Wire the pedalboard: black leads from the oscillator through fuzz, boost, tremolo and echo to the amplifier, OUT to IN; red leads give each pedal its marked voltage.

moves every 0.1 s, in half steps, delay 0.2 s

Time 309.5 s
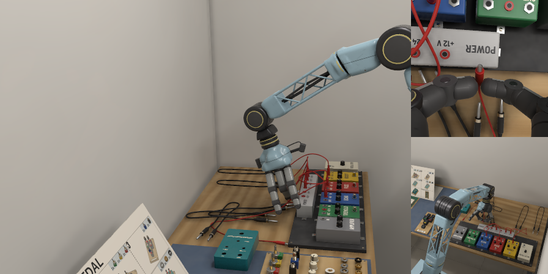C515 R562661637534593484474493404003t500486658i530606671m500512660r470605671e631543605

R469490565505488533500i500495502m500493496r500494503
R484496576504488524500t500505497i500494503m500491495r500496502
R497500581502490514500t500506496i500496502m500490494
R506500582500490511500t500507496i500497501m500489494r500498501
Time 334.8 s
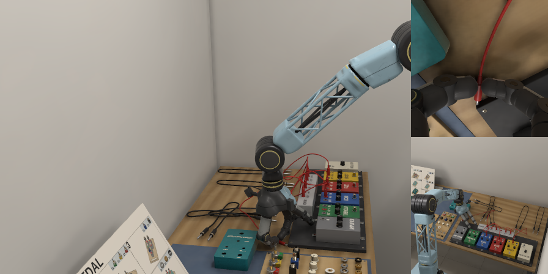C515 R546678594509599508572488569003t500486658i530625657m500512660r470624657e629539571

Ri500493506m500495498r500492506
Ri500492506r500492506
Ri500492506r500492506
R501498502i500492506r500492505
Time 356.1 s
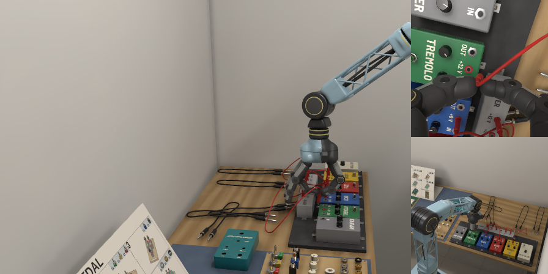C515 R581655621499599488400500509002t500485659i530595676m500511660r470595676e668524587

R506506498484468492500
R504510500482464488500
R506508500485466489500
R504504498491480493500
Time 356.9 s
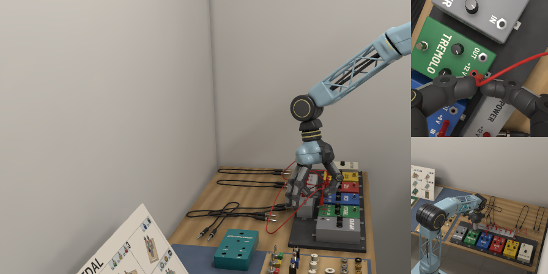C515 R582656620512596476402508481002t500485659i530595676m500511660r470595676e660527593

R504500500497500499500
R510500502
R512500502497500499500
R511500500
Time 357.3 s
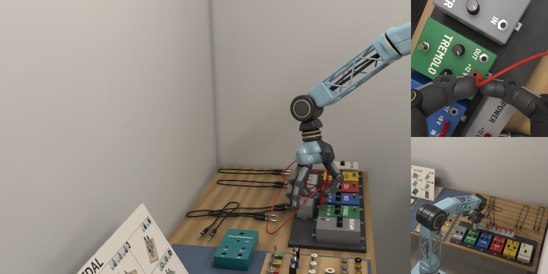C515 R583656620513596475402508481002t500485659i530595676m500511660r470595676e660527593

R505504502499500498500
R503508503
R501512502
R501510502
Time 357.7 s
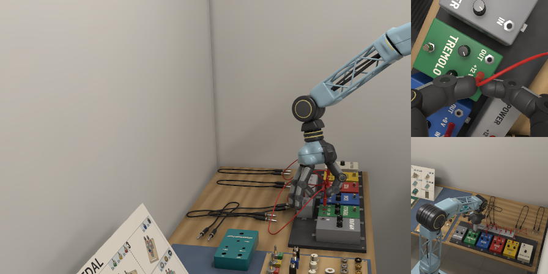C515 R585657621514596474402509481002t500485659i530595676m500511660r470595676e660527594

R499508503
R500500500
hold
hold
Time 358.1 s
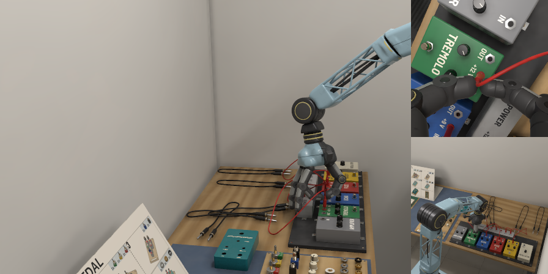C515 R585658621514596474402509481002t500485659i530595676m500511660r470595676e659527594

hold
hold
R500500500
R501502502501500502500t500519487m500473481
R500506500503500503500t500520486i500499501m500472479r500499500
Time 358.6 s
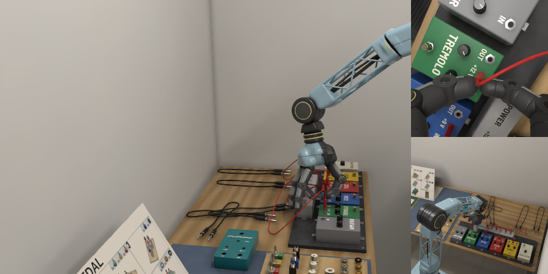C515 R585658621514596474402509481002t500485659i530595676m500511660r470595676e660527594

R500508500509500505500m500471479
R497510499509498505500
R500508500507498506500
R498508501
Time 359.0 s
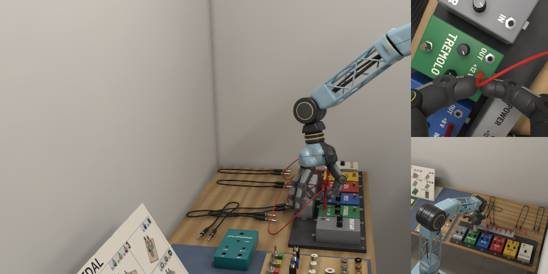C515 R585659621512597477402507481002t500485659i530595676m500511660r470594676e661526593

R499506498503500501500
hold
hold
R498508501503500501500t500523483m500467474
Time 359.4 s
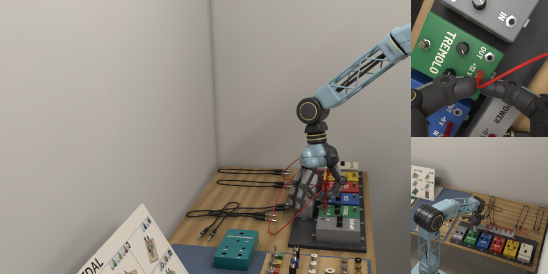C515 R585659621510598480402506481002t500485659i530594677m500511660r470594676e662526592

R500510500506500504500m500466473
R500512500511500506500t500524482
R499514498514500507500
R499516498511500506500
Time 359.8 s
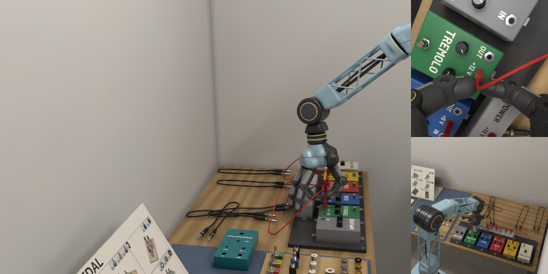C515 R585659621509598482402505481002t500485659i530594677m500511660r470594676e663525591

hold
R498514501503500501500
hold
hold
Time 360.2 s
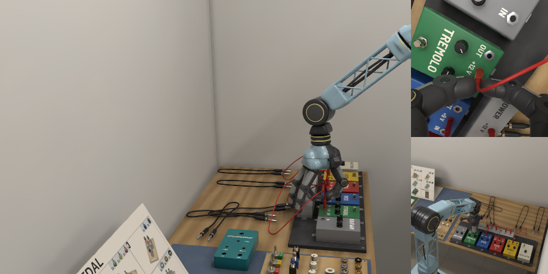C515 R585659621505599490402503481002t500485659i530594677m500511660r470594676e666524588

hold
R499512498503500501500
R499514498505500502500
R499518498506498504500
R498520501
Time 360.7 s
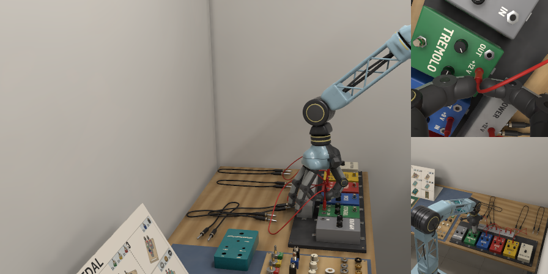C515 R585659621505599491402503481002t500485659i530594677m500511660r470594676e667524588

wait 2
Rt500524483
R500506500t500521485i500504498m500469477r500504499
R500500500t500511492i500516491m500483489r500516492
R500498500t500500498i500517491m500500498r500524486
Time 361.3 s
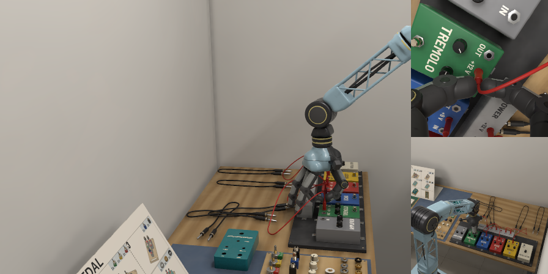C515 R584660621503600493402502481002t500485659i530594677m500511660r470594676e667524587

R500496500t500497499i500521487m500505500r500521487
R500484500t500496499i500517488m500507500r500517487
R501470502t500496499
R498460512t500498500i500507494m500503500
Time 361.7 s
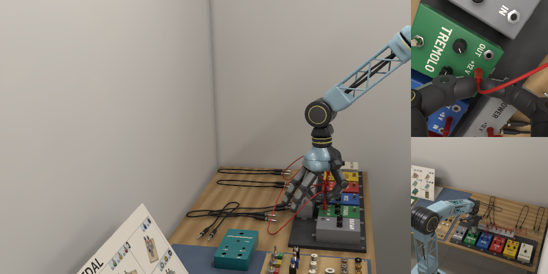C515 R584660621503600493402502481003t500485658i530612667m500511659r470616664e667524587

R496452521r500505496
R497440519m500499500
R496430510
R495418513500498500500r500501499
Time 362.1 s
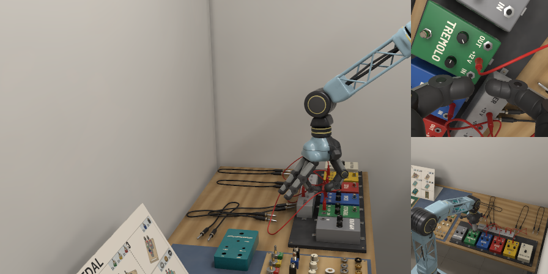C515 R584652624503600493402502481012t500481658i530624658m500517660r470621660e671523585

R492416527500492500500
R487442557503480501500
R481478586503466501500
R477502601500460500500
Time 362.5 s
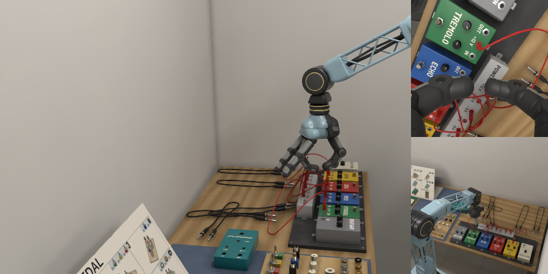C515 R583635627502600494402501478012t500481658i530624657m500516660r470625657e676522583

R478510602501458502500
R479512602503458503500
R479512602503460503500
R479512602503460501500
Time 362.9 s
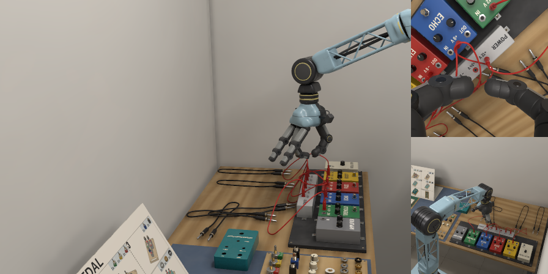C515 R578632648503600495413500451011t500481658i530624657m500516660r470625657e667525592

R479512600503458501500
R479512600503458503500
R479512600502460504500
R479510600502460504500
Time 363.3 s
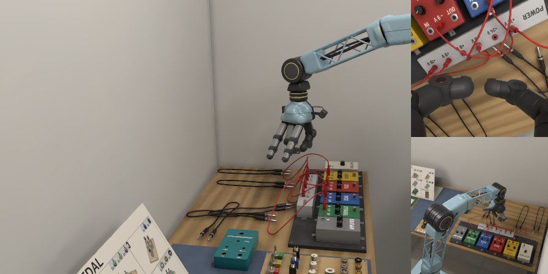C515 R573635670503600496432499427011t500481658i530624657m500516660r470625657e658530604

R479510600502458504500
R479512600502458504500
R479512602501460502500
R479512600501460502500e465554567
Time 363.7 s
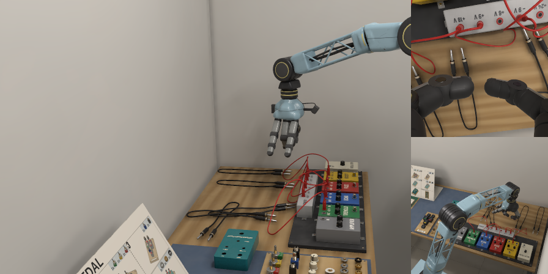C515 R568637692501600496459497409011t500481658i530624657m500516660r470625657e650538620

R479512600501458502500e460560560
R479512600501458502500e455568558
R480516597501460502500e455574560
R481536586501466502500e458574554
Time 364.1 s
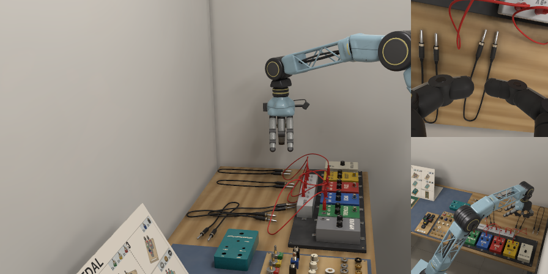C515 R564639714501600496489496401011t500481658i530624657m500516660r470625657e642551635

R487560573501474502500e468570548
R491582547501484502500e478552531
R499594524503494501500e485530515
R500592511e488518507
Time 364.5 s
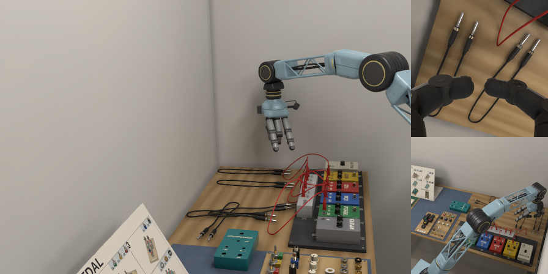C515 R560647733501600495515495401011t500481658i530624657m500516660r470625657e633568648

R501584508e490518508
R503566507
R503544503
R503522501
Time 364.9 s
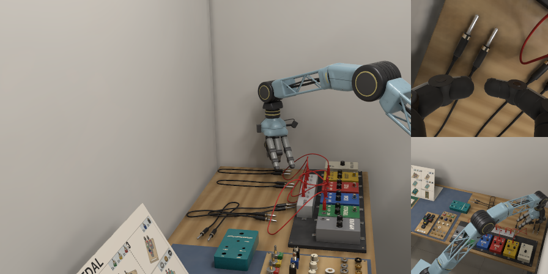C515 R560667737501600495518495402011t500481658i530624657m500516660r470625657e630575652

R500506500
hold
hold
R500500500
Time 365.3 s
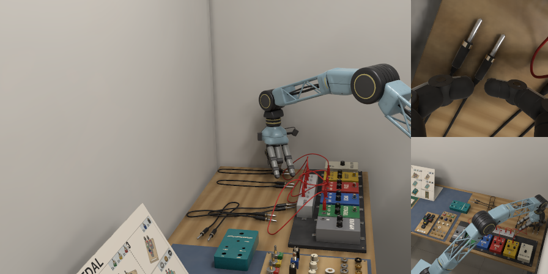C515 R560673738501600496518496402011t500481658i530624657m500516660r470625657e630576653

R499504498
R497508497
R497510497
R499510498
R499510498
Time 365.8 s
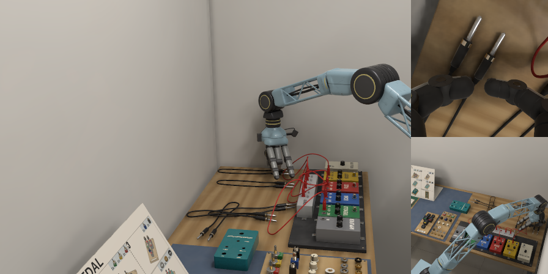C515 R560674737501600496518496402011t500481658i530624657m500516660r470625657e629577653

R499512498
R500512500
R500510500
R500510500
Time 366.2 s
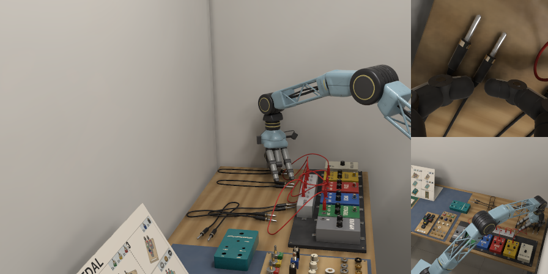C515 R559677737501600496518496402011t500481658i530624657m500516660r470625657e629577653

R500512500
R500512500
R502510499
R500500500
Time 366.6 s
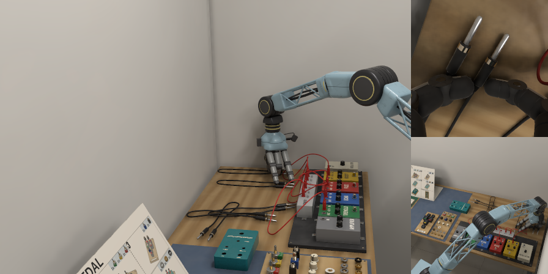C515 R559679737501600496518496402011t500481658i530624657m500516660r470625657e629578654

R500500500500500500500t500501500
hold
hold
hold
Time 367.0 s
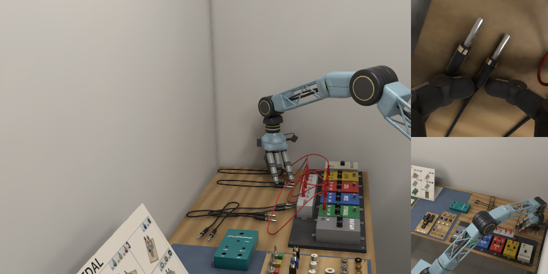C515 R559679737500600496518496402011t500482658i530625657m500516660r470625657e629578653

hold
hold
R500496500
R500492500t500502500m500498500
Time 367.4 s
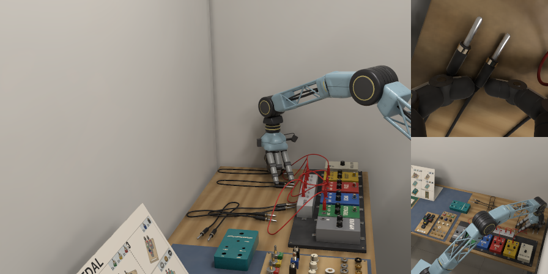C515 R559679737500600496518496402011t500482658i530625657m500516660r470625657e629578653

Rt500505500m500495500
Rm500495500
Rt500499500m500498500
Rt500502499i500499500m500495497r500498501
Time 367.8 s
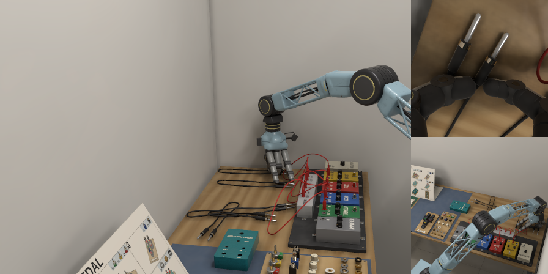C515 R559678737500600496518496402007t500484658i530625657m500514661r470625657e629578653

Rt500504497i500496504m500491495r500495505
Rt500507497i500492506m500489494r500493506
Ri500492506r500492506
Rt500506497i500492506m500492496r500492506
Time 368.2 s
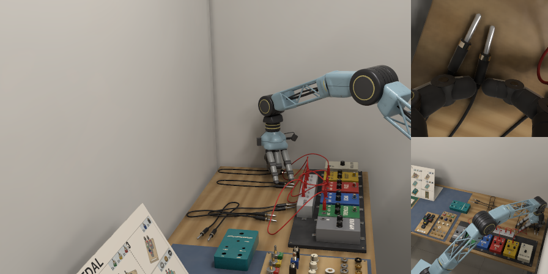C515 R559678737500600496518496402005t500484658i530622659m500512660r470622659e629578653

Rt500504498i500492506m500495497r500492506
R500500500t500503498i500492505m500495498r500492505
R500494500i500492505r500492505
R500486500i500492505r500493504
